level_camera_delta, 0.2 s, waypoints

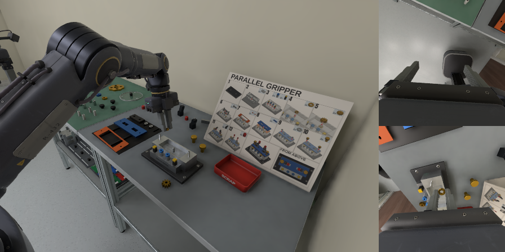R -71 388 607, 15 97 -18, 76 0 65, 17. L -652 264 671, 0 100 0, 91 0 -41, 110. Base. Camera 494, 2 53 85, 100 -4 0

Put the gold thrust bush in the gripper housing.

R506499485505544503483 L500500500500500500500
